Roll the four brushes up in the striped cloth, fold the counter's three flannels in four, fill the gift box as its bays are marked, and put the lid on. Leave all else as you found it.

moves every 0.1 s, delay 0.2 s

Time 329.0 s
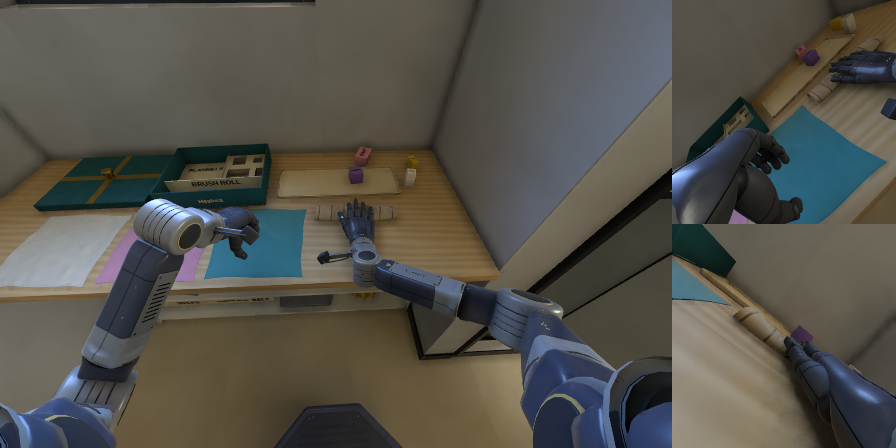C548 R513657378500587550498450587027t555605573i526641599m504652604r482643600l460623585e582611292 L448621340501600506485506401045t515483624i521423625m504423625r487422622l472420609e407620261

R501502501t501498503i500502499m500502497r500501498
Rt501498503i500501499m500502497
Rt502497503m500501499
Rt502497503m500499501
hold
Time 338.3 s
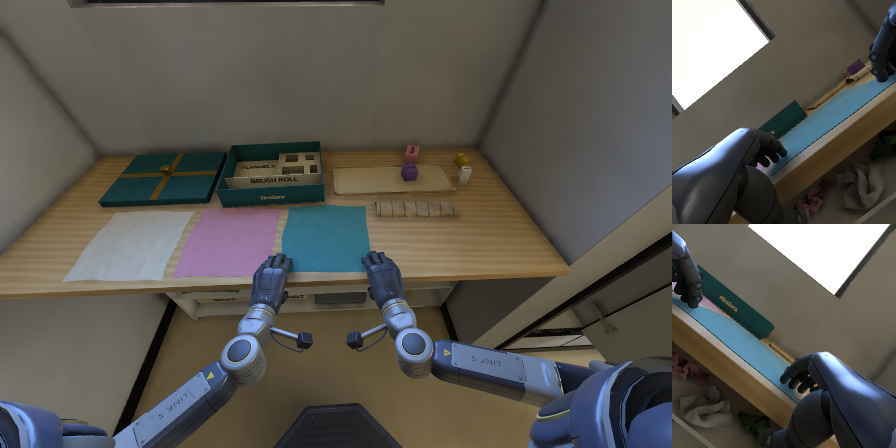C548 R521648335487577563484436575061t515509624i521585625m504585625r487586621l472587609e607610261 L467649333505577564494564424071t515496624i521410625m504410625r487410622l472408608e405623226

R500499498t500503500i500496500m500497500r500497500l500498500 L500499497t500497500m500503500r500503500l500504501e494496506
R500499498t500504500i500497500m500499500r500496500l500497500 L500498497t500499500i500501500m500501500r500503500l500503500e494496506
R500499498t500510499i500493500m500496500r500497500l500498500 L500498497t500494500i500504500m500503500r500503500l500502500e494497506
R500498497t500503500i500495500m500495500r500498500l500498500 L501498497t500497500i500503500m500503500e494497507
R500498497t500503500i500495500r500498500l500498500 L501498497t500496500i500505500m500505500r500504500l500503500e495496507
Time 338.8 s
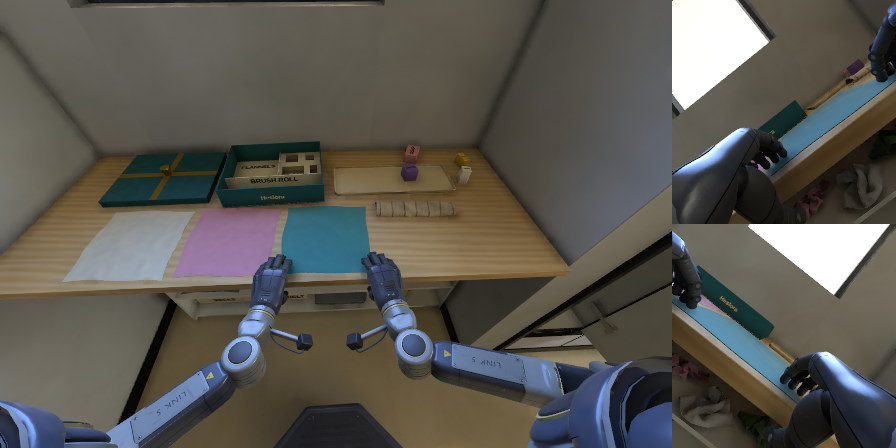C548 R521648334487577563484436575057t515512624i521584625m504584625r487581621l472583610e607610261 L467648332505577564494564424067t515493625i521412625m504412625r487415622l472414609e402621229

R500498498i500495500m500495500 L501498497t500497500i500505500m500505500e495496506
R500498498t500504500i500498500m500499500r500497500l500497500 L501498497t500496500i500505500m500505500r500504500l500504500e495496507
R500498497t500511499i500495500m500498500r500497500 L500498497t500496500i500505500m500505500r500503500e494496507
Rt500503500i500495500m500495500r500496500l500497500 L500498497t500496500i500505500m500505500r500505500l500504500e495496507
R499498498t500498500i500495500l500497500 L500498497t500496500i500505500m500505500e497498504
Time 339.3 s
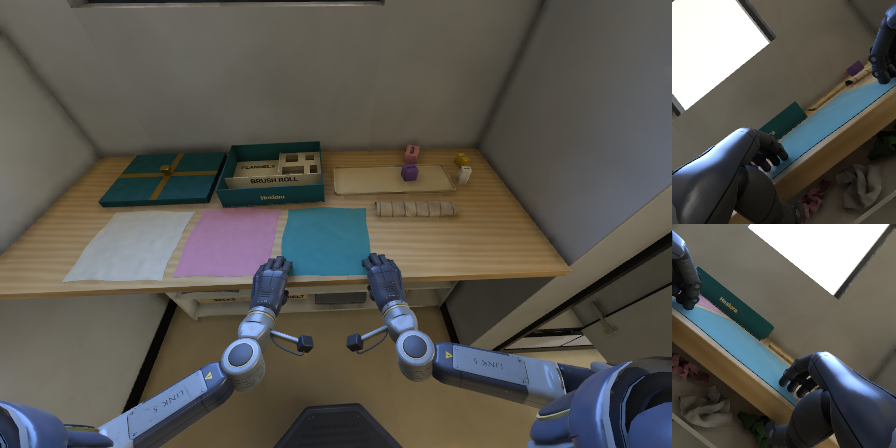C548 R521647333488577563484436575047t515517624i521579625m504579625r487578621l472580610e607610261 L468648331505577564494564424055t515488625i521418625m504417625r487419622l472418609e399619232

R500498498i500495500m500495500r500496500l500497500 L501498497t500496500i500505500m500505500r500505500l500504500e499499501
R500499497t500499500i500498500m500498500r500496500l500496500 L501498497t500496500i500505500m500505500l500503500
R500499497t500506500i500498500 L500498497t500498500i500502500m500501500r500504500l500505500
R500499497t500502500i500496500m500497500r500498500 L500498497t500491498i500505499m500503499r500504500l500505500
R500498498t500504500i500495500m500495500r500497500l500496500 L500498498t500496500i500505500m500505500r500504500l500505500
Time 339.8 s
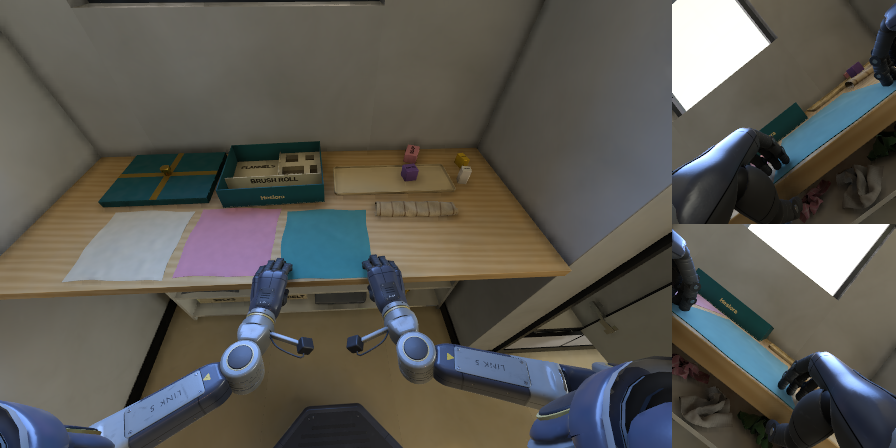C548 R521646332487577563484436575040t515519624i521574626m504574625r487571621l472574610e607610261 L468646329505577564494564424042t515481625i521425626m504424626r487426622l472424609e397617234

R500498498t500504500i500494500m500495500 L500498498t500496500i500505500r500503500
R500498498i500494500m500495500r500496500l500495500 L500498497t500498500i500504500m500504500r500504500l500504500
R500498497t500504500i500495500m500494500 L501498497t500497500i500505500m500505500e498498503
R500499497t499504500i500494500m500494500r500496500l500496500 L501498497t500497500i500505500m500505500r500505500l500504500e496497506
R500499498 L500498497t500497500i500505500m500505500e497498504
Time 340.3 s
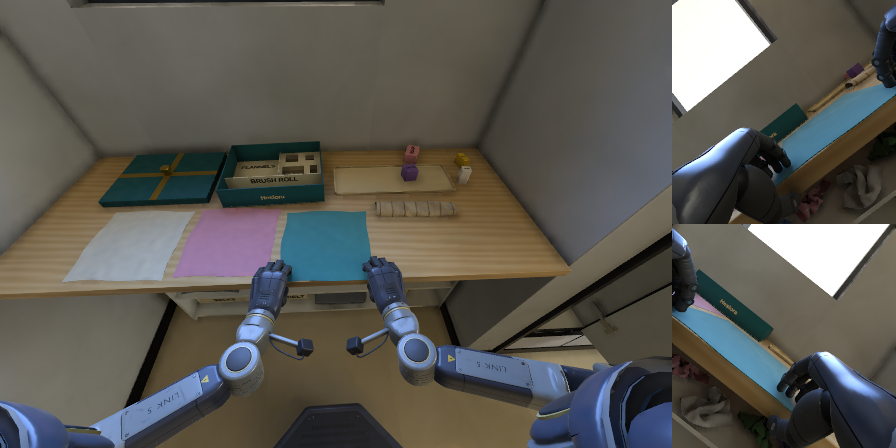C548 R521645331487577563484436575028t516525624i521569626m504569626r487567621l472569610e608609261 L468646328505577564494564424031t515475624i521430625m504429625r487432622l472430609e397617234

R500499498t500504500i500494499m500494499r500496500l500497500 L500498497t500497501i500506500m500506500r500505500l500504500e499499501
R500499497t500504500 L501498497t500497501m500506500r500503500
R500499497t501504499i500495499m500497499r500494500l501494500 Lt500496500
Rt501509497i500492498m500496498r500494500l501494500 L500499498t500495499i500504499m500503499r500506500l500506500
Rt500501500i500499500m500499500r500497500l500497500 Lt499497500i500502500r501500500l500501500
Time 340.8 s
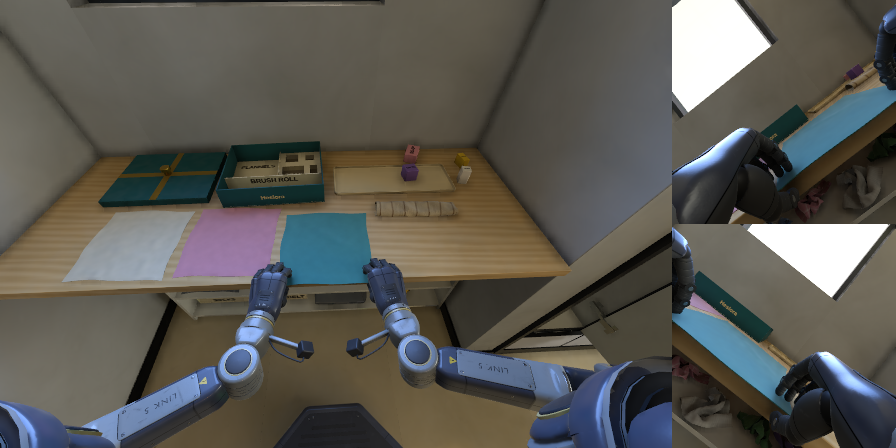C548 R521644330488577563484436575017t515531624i521563626m504564626r488562621l472564610e608609260 L468644327505577564494564424019t515471625i521437626m504436626r487438622l472435609e396616235

Rt500504499i500496499m500498499r500498500l500498499 Li500501500m500502499r500499500
Rt500507498i499494498m500497499
Rt501509497l500499500
Rt500503500i500496499m500498500
Rt500500501i500498499 Lm500502499
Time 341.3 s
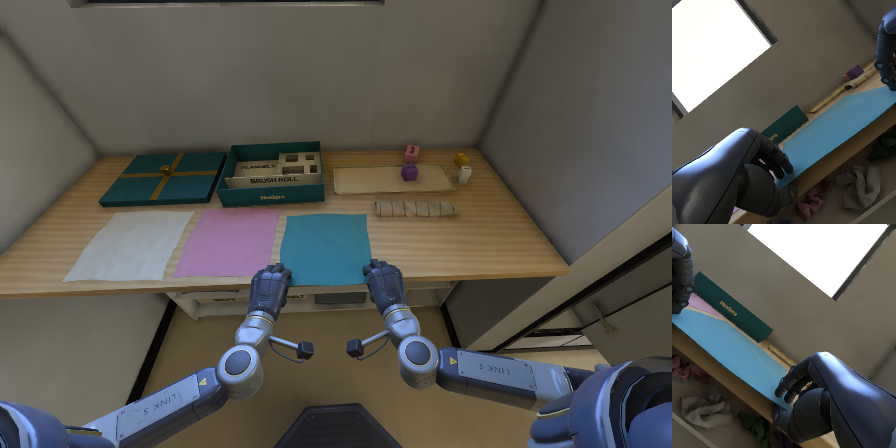C548 R521644330487577563484436575008t516538622i521560625m504561624r487557622l472559609e608609261 L468644327505577564494564424014t515468625i521439626m504438625r487438622l472437609e395616235

Rr500499500l500499500 Lt500498500i500501500m500501500r500503500l501502500
R500501498t500501500i500497500 L500500498t501493498i500504499m500502499r500506500l501506500
R500500497500501501500i500497500m500498500r500498500l500499500 L501499496t501489497i500506498m500503499r500506500
R500499497l500499500 L501498496t502485495i499509497m500505498l500504500
R499498497t500503499i500495499m500497499l500498500 L500497497t502484494i499510497m500505499
R499498497t500505498r500499500 L500497498t501487494i499509497
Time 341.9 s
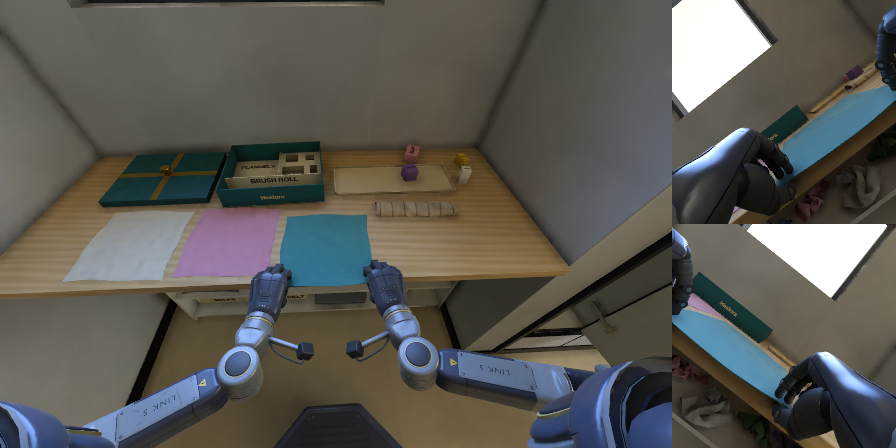C548 R521644329487576563485436575007t516538623i521559625m504561625r487555622l472558609e608609260 L469644326505577564494564424004t516460623i521441625m504440625r487444622l473442609e395616235

R500498497t500506498i500495498m500497499 L500497498t501487495m500503499r500501500l500501500
R500498498t500504499i499496499 L500498498t501488495i500509497m500503499
R500498498 L500498498r500501500l500501500
Rr500499500 Lt501488495i500510496m500503499r500502500l500501500
Ri500496499l500499500 Ll500501500
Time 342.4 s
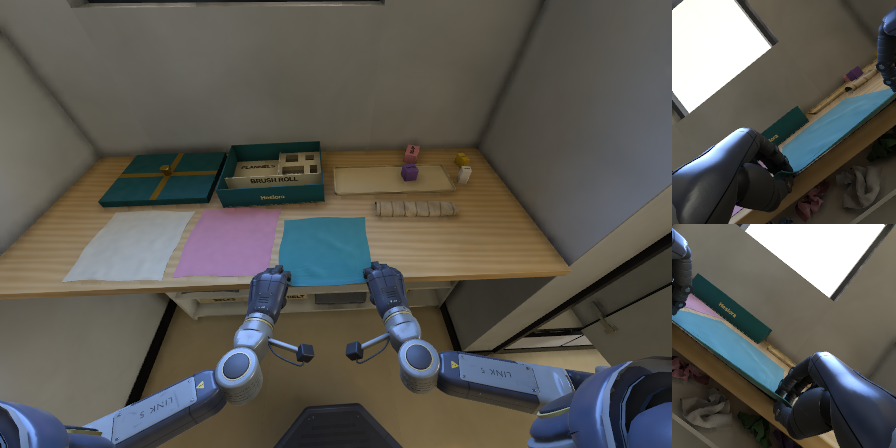C548 R521643328487577563486436575001t516541622i521557625m504557624r487554622l472556609e608609260 L469643325505577564494564423000t516455621i521443625m504444624r487445622l472443609e395615235

Rt500503499
Rr500499500 Li499511497l500501500
Rm500499500
hold
Lt502487494i500511496r500501500l500501500
Lm500503499
Rl500499500
R500499499 L500499499
R500498499 L500498499
R500498500 L500498499
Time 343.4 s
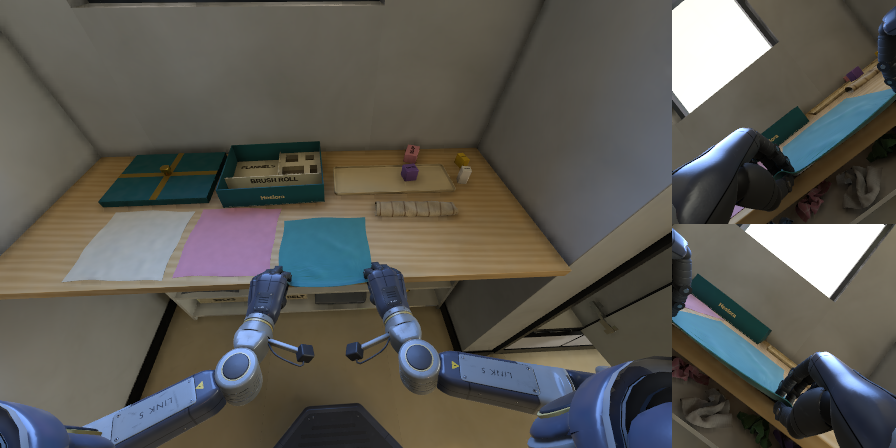C548 R521643328487577563486436575000t515541622i521556625m504556624r487553622l472554609e608609260 L469642325505577564494564423000t516455622i522444625m504445624r487448622l472446609e395615235

R500498500i500496499 L500498499
hold
hold
Rt501503499r500499500
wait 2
R500497499499500500500t500504499 L500497500500501500500t501485494i498511496
R500494500498500499500 L500494501499501500500i498512495
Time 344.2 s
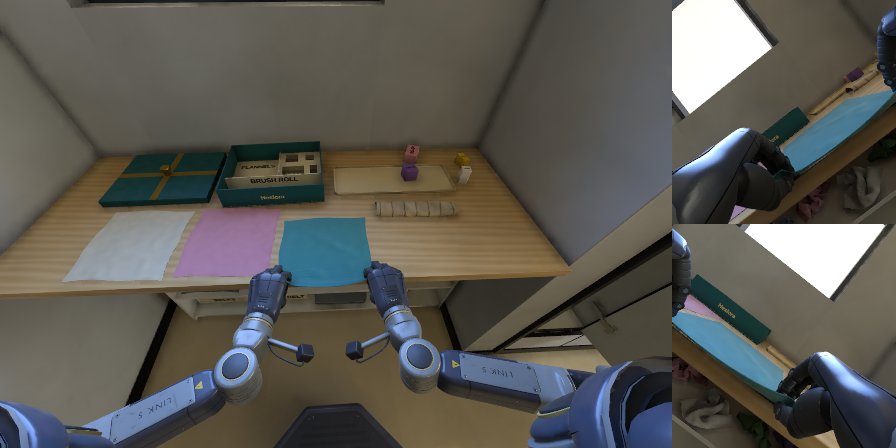C548 R521642328487577563485436575000t515542622i521556625m504556624r487552622l472554609e608609260 L469642325505577564494564423000t516455622i522444625m504445624r487448622l472446609e395615235

R500491502498500499500 L500491503497500500500m501503499
R500489503497500499500i500496498m500499500 L500489503496500500500t502485493r500501500l500501500
R500488502496500499500 L500487503496501500500i500513495
R500487502496500499500 L500487504496501501500
R500487502496500499500i499496499 L500487504497501501500
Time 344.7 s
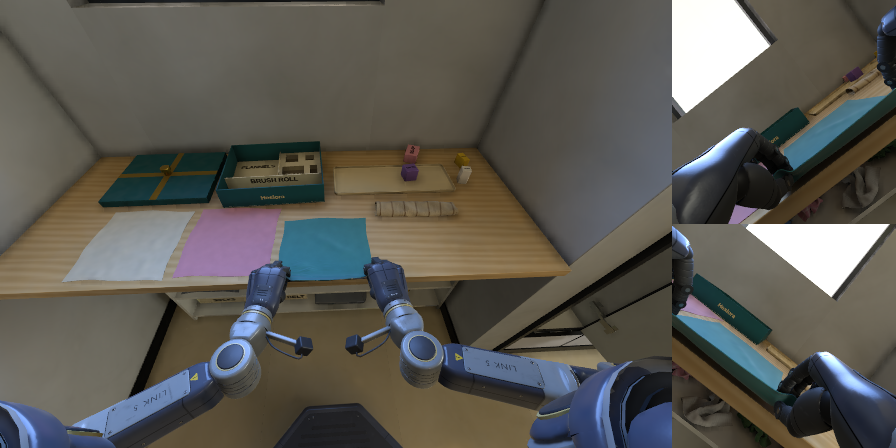C548 R521638330488580559484440578000t515542622i521556625m504555624r487552622l472554609e608608261 L469638327506580560493560421000t516454622i520443625m504445624r487448622l472446609e394615237

R500488502497500500500 L500488503497501500500
R500490502498499500500 L500491502
R499493501498499499500t501504499l501499500 L500493501498500500500
L500496500
R500498499
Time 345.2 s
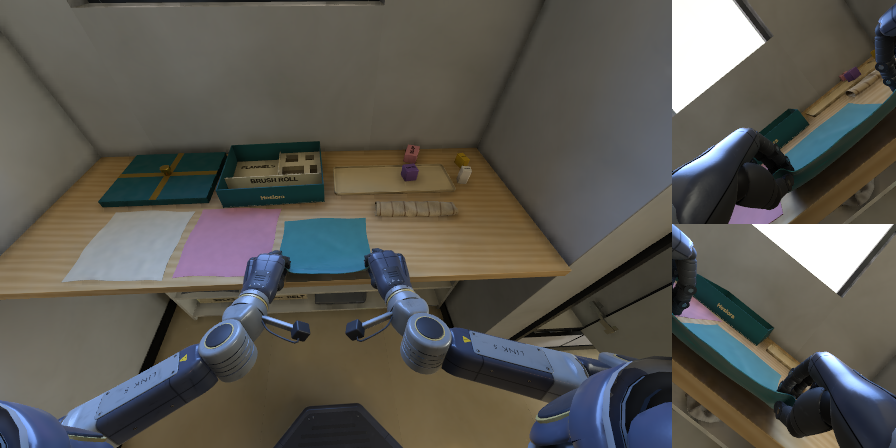C548 R521632331489583554483444581000t515542622i521555625m504555624r487552622l472554609e608607263 L469632329506583556492556418000t516454622i522443626m504445624r487449622l472447609e394615240

Ri500495498r500499500
hold
R500500499
hold
hold
R501500500 L500499499
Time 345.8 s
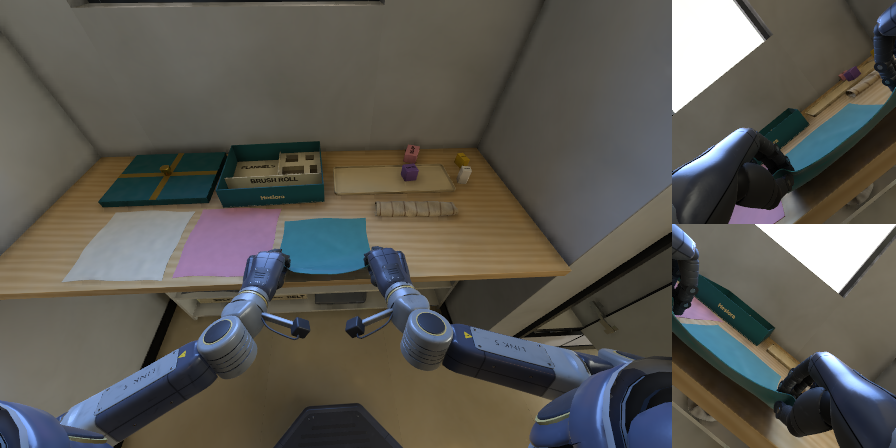C548 R521632331489584553483445582000t515542622i521555625m504555624r487551622l473553609e608607264 L469632329506584554492555417000t516454622i522443626m504445624r487449622l472447609e395615241

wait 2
R500500499
hold
Re497507492
Re492516479
Re489521472
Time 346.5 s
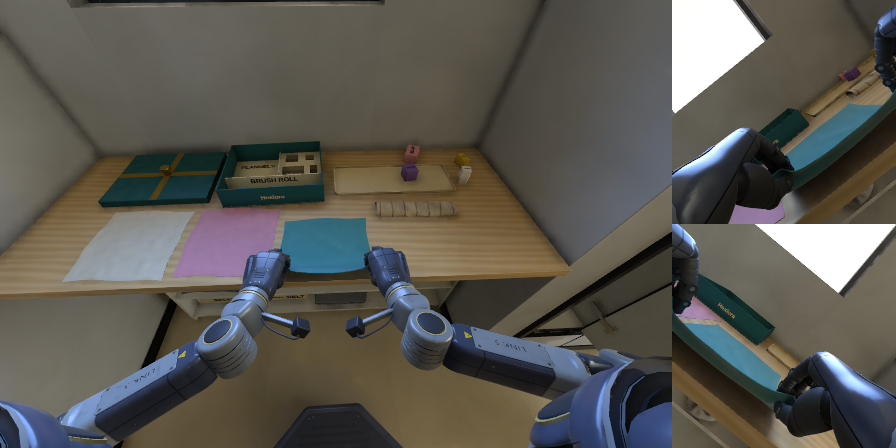C548 R521632331489584553483446582000t515542622i521555625m504555624r488551622l473553609e608608262 L469631329506584554492555417000t516454622i522443626m504445624r487449622l472447609e395615241

Re486521470
Re484520471
Re483518472
Re482516474
Re481514475
